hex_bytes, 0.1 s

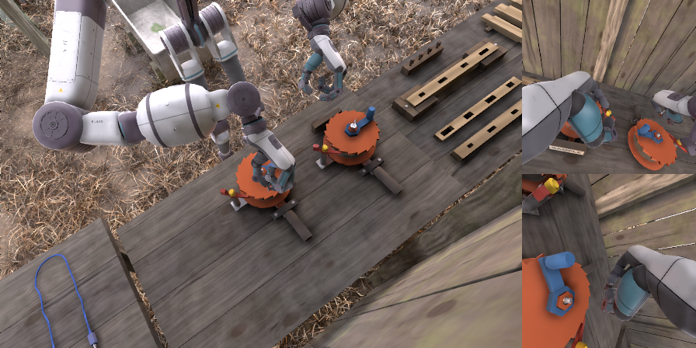R -64 765 347, -30 80 -52, 87 0 -50, 4, tips 25 40 134, 27 73 135, 8 55 79. L 76 698 598, -44 66 -62, -81 1 58, 12, tips 24 -35 134, 26 -80 135, 9 -54 93. Base. Camera 910, -10 88 46, 99 11 0

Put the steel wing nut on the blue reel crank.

86673178C81880881CFEF800800800800800800800800800800800800800800800E74800800800800800800800800800800800800
